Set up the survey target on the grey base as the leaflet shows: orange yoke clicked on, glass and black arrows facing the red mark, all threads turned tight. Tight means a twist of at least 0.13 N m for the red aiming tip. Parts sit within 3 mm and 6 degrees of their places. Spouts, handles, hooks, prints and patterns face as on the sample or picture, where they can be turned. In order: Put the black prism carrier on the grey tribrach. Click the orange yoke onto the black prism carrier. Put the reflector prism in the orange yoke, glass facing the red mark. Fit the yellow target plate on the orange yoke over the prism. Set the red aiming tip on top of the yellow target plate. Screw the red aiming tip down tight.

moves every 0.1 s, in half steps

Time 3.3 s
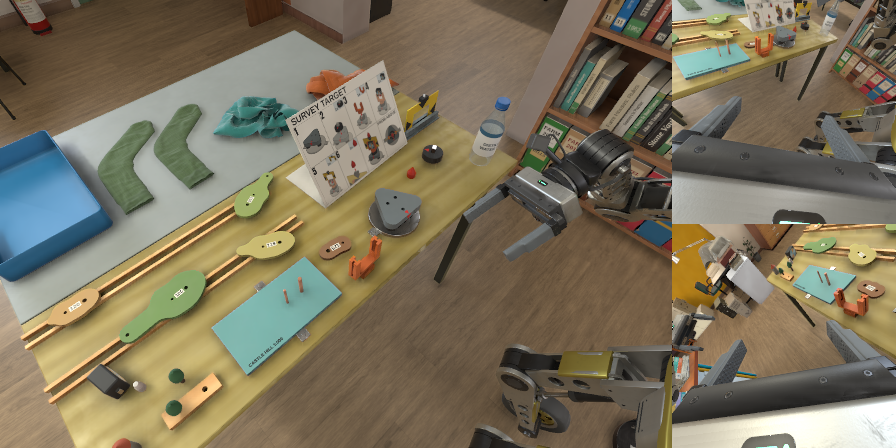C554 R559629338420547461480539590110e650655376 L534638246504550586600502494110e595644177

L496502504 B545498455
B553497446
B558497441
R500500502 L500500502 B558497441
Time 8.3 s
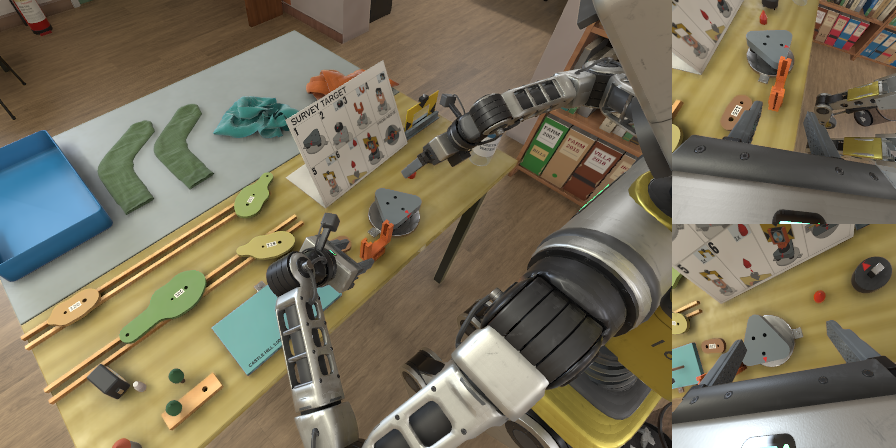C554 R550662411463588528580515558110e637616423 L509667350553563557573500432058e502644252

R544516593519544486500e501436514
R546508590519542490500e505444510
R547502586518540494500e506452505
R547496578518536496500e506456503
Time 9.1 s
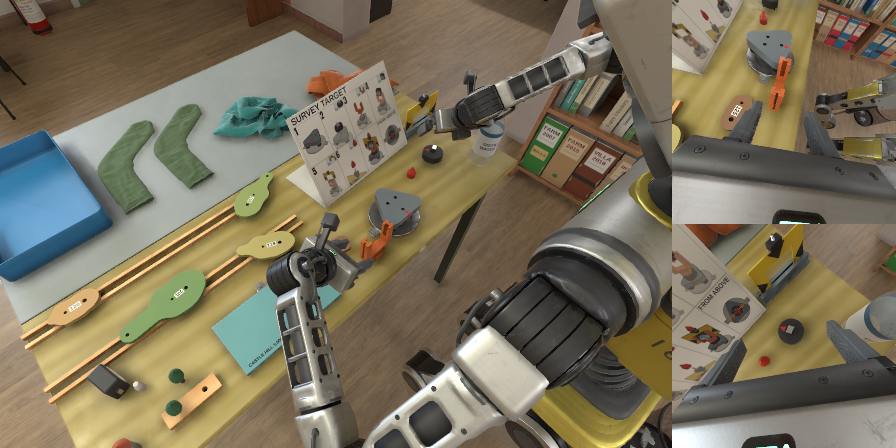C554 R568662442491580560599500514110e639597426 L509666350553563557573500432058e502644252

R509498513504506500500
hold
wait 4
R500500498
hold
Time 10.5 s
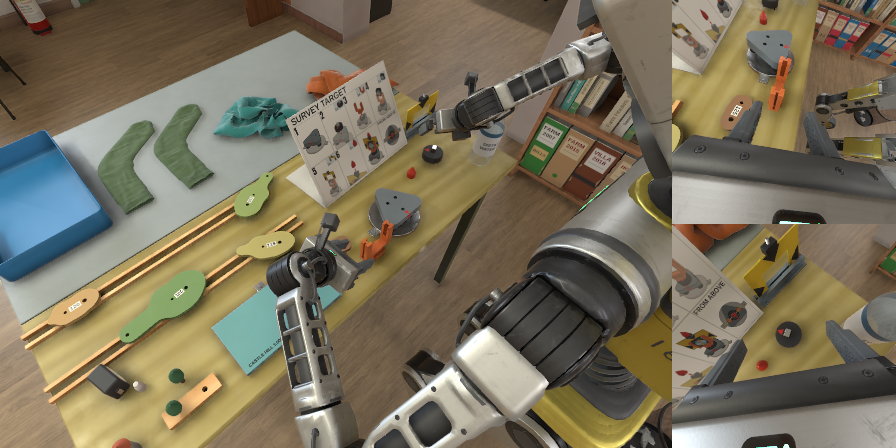C554 R568663442492579561599500513100e639597426 L509667350553563557573500432058e502644252

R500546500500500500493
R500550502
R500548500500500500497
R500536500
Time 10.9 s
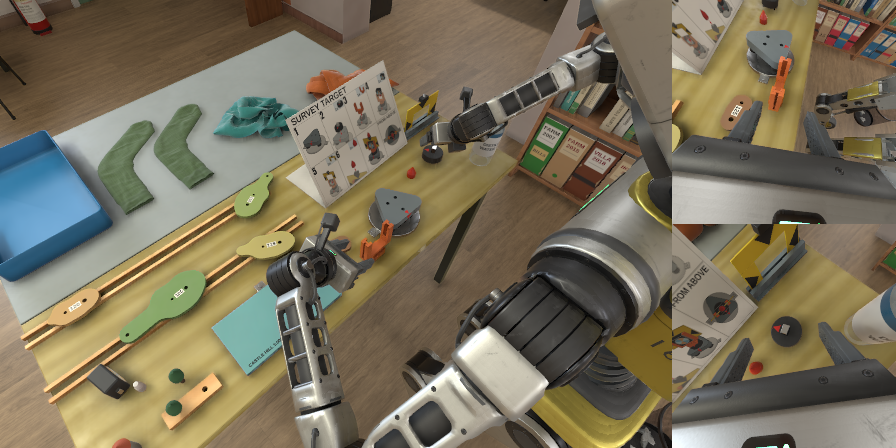C554 R568674443492579561599500513090e637603426 L509667350553563557573500432058e502644252

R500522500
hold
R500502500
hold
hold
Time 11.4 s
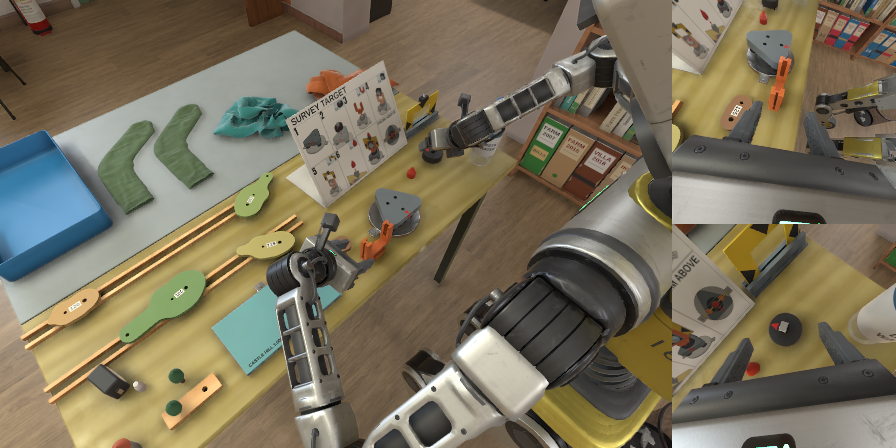C554 R568677443492579561599500513090e637604426 L509667350553563557573500432058e502644252

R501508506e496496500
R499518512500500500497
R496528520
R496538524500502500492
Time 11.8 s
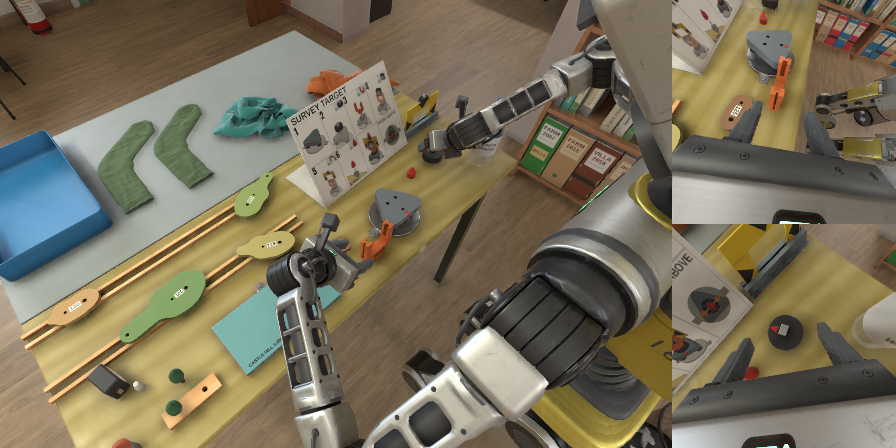C554 R568681445492579561599500513087e636605425 L509667350553563557573500432058e502644252

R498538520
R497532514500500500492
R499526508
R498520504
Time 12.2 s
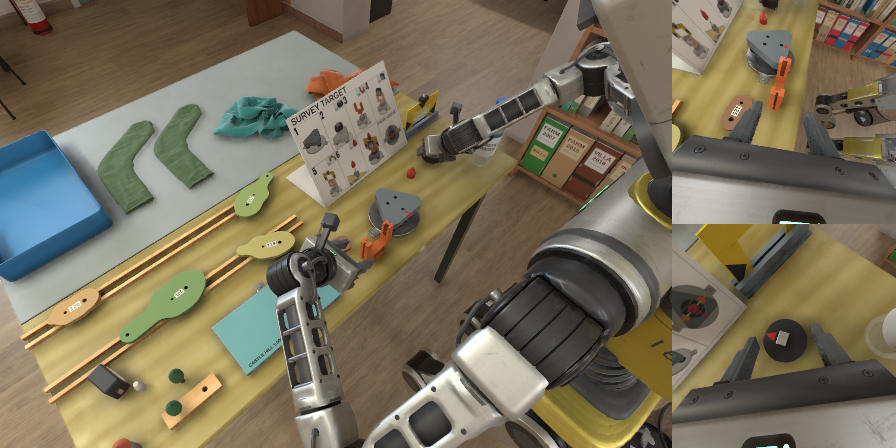C554 R567688449493579561599500512072e634609425 L509667350553563557573500432058e502644252

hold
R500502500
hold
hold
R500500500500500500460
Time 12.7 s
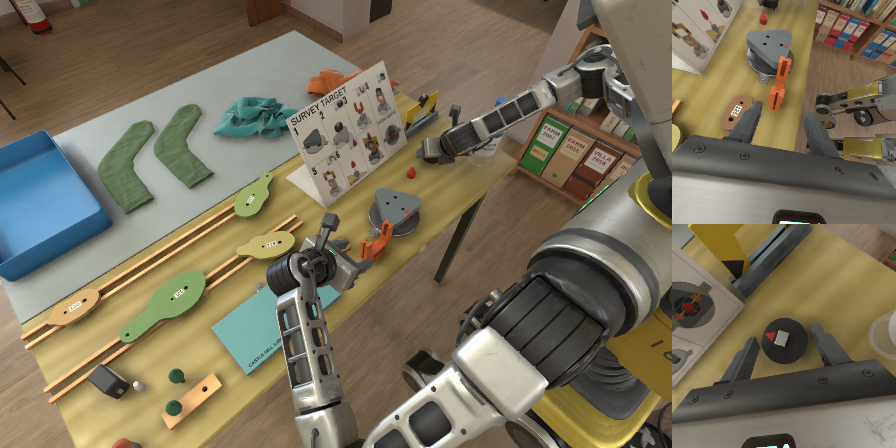C554 R567689449493579561599500512072e633610425 L509667350553563557573500432058e502644252

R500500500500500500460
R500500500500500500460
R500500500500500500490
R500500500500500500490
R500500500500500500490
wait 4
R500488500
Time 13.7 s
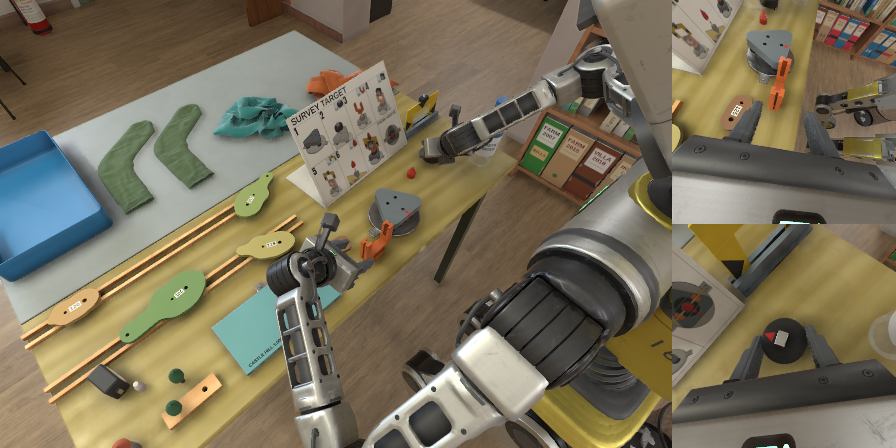C554 R567689449493579561599500512056e633610425 L509667350553563557573500432058e502644252

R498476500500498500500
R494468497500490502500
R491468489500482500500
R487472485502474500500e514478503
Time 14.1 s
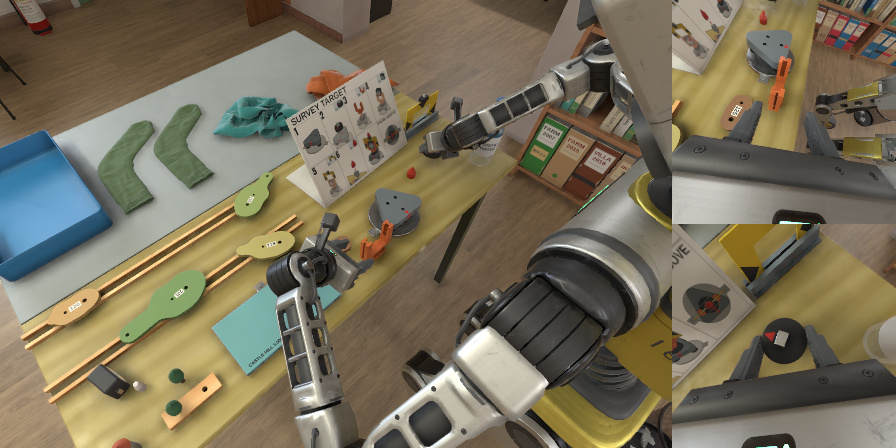C554 R566683447486579560598500522056e636607425 L509666350553563557573500432058e502644252

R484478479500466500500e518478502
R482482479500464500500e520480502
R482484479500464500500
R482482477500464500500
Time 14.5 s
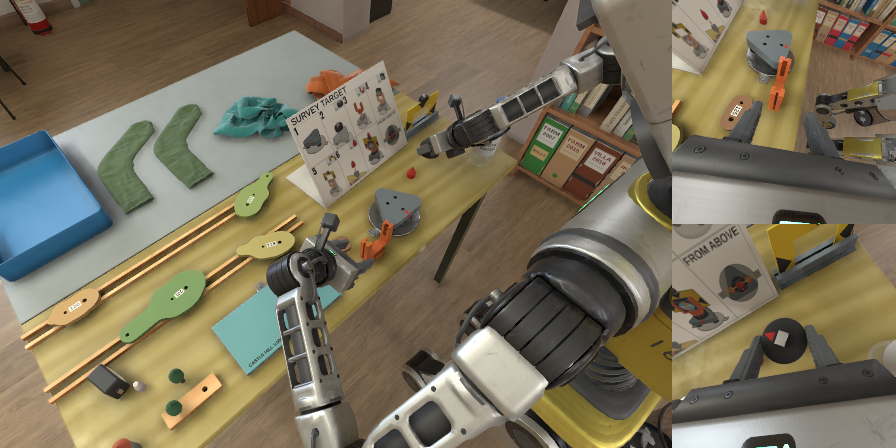C554 R562679443471579554588500548056e640603426 L509667350553563557573500432058e502644252

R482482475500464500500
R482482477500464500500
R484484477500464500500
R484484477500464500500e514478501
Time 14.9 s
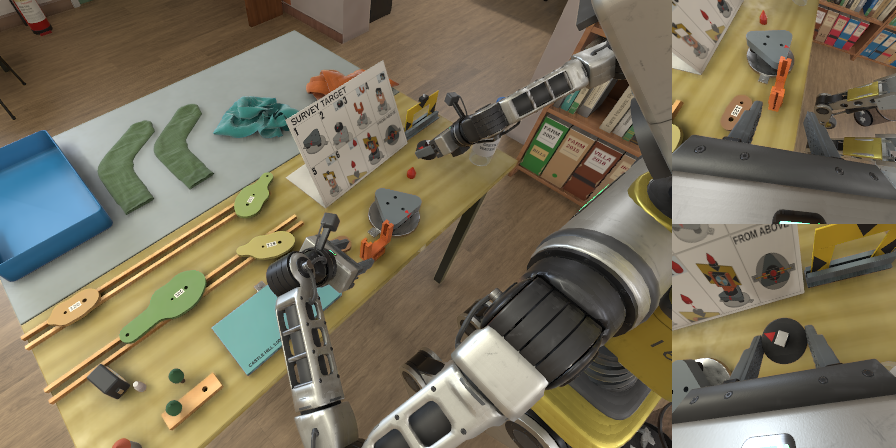C554 R558675437457579544571500570056e645600426 L509667350553563557573500432058e502644252

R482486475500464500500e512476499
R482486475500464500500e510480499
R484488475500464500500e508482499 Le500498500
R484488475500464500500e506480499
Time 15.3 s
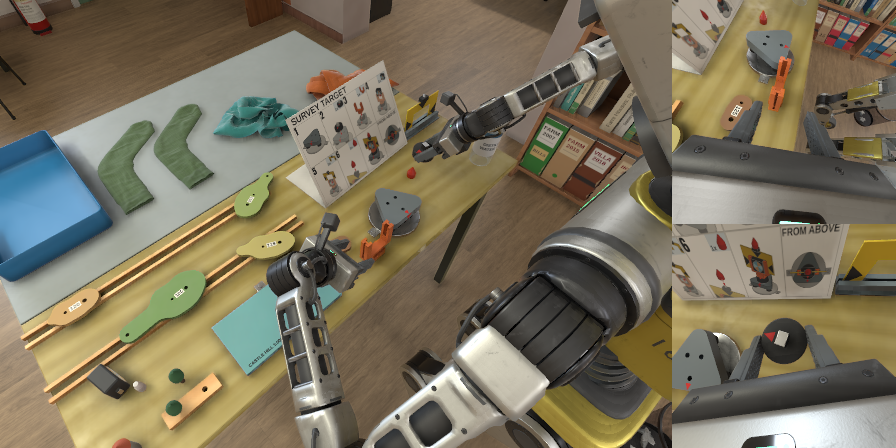C554 R554673432446579530549500587056e646595426 L509667350553563557573500432058e502644252

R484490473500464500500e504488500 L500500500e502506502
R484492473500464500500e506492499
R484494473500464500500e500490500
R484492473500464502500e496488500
